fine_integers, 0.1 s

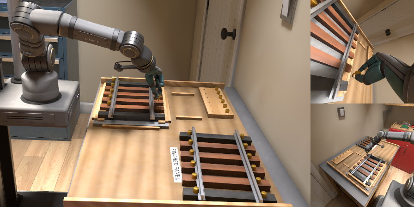R 494 -169 111, 28 -15 -95, 48 88 0, 3, tips 13 28 104, 13 49 106, 5 38 53. Base. Camera 421 -1274 578, 5 91 -41, 100 -3 6
49425,-16880,11105,7056,27386,-1177,290,1296,2798,10387,1317,4910,10560,547,3787,5315,0,0,0

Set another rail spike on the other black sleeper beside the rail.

42548,-18253,11084,4773,27909,-762,0,1396,3962,10006,1524,3627,10112,545,3795,5318,3,13,-1
